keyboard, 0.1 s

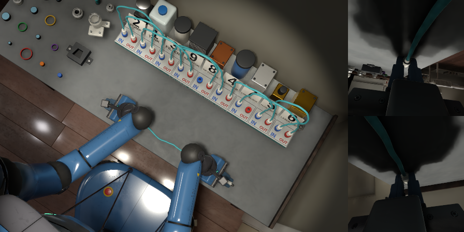R 181 1478 15, 57 74 -36, 54 -1 84, 12. L -244 1478 291, -59 73 35, -50 1 -86, 13. Base. Camera 1497, 0 99 17, 100 0 0

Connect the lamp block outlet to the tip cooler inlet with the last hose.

R> r8 i3 e3 j1 x12 L> d1 r8 q3 l3 x13
